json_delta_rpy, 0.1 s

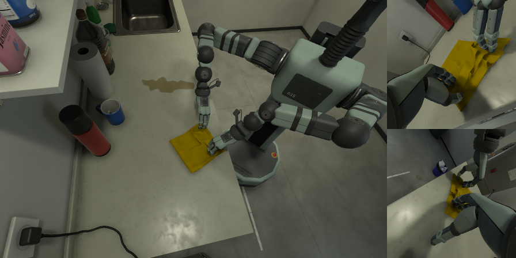R 377 -323 22, 11 -9 -99, 69 72 1, 81, tips 12 -10 103, 18 89 104, 4 90 105, -11 91 103. L 470 -194 24, 9 -5 -99, -82 56 -10, 30, tips 12 -18 104, 17 -61 106, 3 -61 105, -11 -61 102. Camera 822 -136 755, -44 -22 -87, -55 83 7

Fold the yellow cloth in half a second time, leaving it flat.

{"left": {"position": {"x": 0.1, "y": -0.5, "z": -0.7}}}
